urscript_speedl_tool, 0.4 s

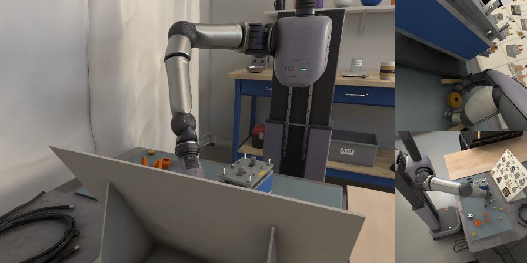R -1 392 641, 0 100 0, 25 0 -97, 35, tips 13 15 104, 20 63 105, 5 63 106, -8 34 55. Base. Camera 1146, 0 31 95, 100 0 0

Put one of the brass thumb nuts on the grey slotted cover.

speedl(in_tool([0.000, 0.000, 0.000, 0.00, 0.00, 0.00]), a=5)
rq_move(177)
set_thumb([0.000, 0.012, 0.001])
set_index([0.000, -0.011, 0.000])
set_middle([0.000, -0.012, 0.001])
set_ring([0.000, 0.000, 0.000])
set_base([0.000, 0.000, 0.000])
